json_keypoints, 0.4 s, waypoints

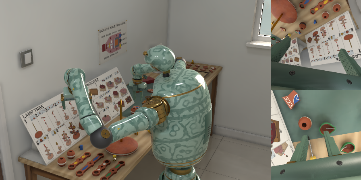R 400 -404 127, 0 -5 -100, -100 9 0, 36. L 456 319 375, 24 -43 -87, 87 49 -1, 110. Base. Camera -324 1668 1079, 31 -87 -38, -94 -34 1
{"right": {"points": [400.9, -397.4, 246.4, 428.3, -406.3, 126.6, 372.3, -401.3, 126.6]}, "left": {"points": [427.2, 370.6, 479.9, 512.1, 351.1, 374.8, 399.1, 286.8, 375.9]}, "base": [0.0, 0.0, 0.000]}

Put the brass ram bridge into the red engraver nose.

{"right": {"points": [448.5, -287.4, 246.3, 476.3, -292.9, 126.4, 420.3, -288.2, 126.4]}, "left": {"points": [427.3, 370.9, 479.7, 512.2, 351.2, 374.6, 399.2, 286.9, 375.8]}, "base": [0.0, 0.1, 0.000]}
